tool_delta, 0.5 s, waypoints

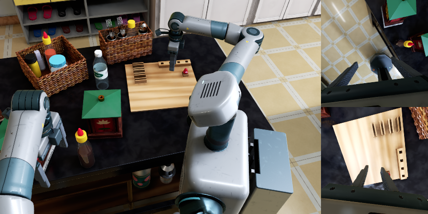R 106 1047 1227, 0 100 0, 20 0 98, 47. L -285 810 487, 0 100 0, 16 0 99, 128. Base. Camera 1188, 3 75 67, 100 -4 0

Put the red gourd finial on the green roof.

R436587544500500500500 L500500500500500500500 B500500501
